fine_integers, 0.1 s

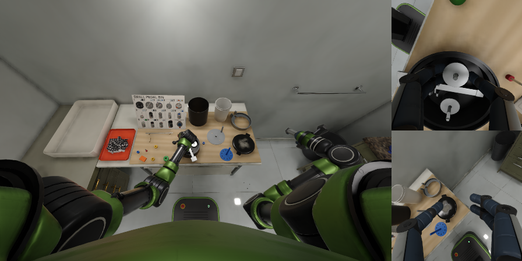R 424 -501 1242, 56 -26 -79, -63 -75 -20, 50, tips 0 -34 146, 12 33 147, -12 33 147. L 527 96 906, -10 10 -99, 89 46 -4, 39, tips 0 28 144, 12 -29 147, -12 -28 146. Base. Head 0 58. Camera 103 -2 1822, 53 0 -85, 0 -100 0
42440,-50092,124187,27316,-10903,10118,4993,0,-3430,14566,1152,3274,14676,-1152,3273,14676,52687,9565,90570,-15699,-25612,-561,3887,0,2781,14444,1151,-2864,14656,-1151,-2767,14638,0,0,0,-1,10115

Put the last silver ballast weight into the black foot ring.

42432,-50085,124194,27309,-10895,10122,5016,0,-3434,14508,1152,3342,14665,-1151,3342,14665,52690,9574,89914,-15708,-25611,-570,2440,0,802,13813,1152,-1066,14158,-1152,-1112,14181,2,-2,0,-5,10116
